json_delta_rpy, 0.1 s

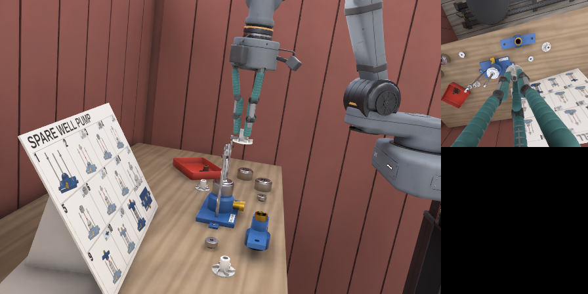R 510 169 261, -1 0 -100, -50 87 0, 17. Base. Camera 461 1018 410, 11 -97 -23, -98 -14 13

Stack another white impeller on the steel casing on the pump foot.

{"arm": {"position": {"x": 7.7, "y": -22.3, "z": 0.4}, "grip": 0.10}}
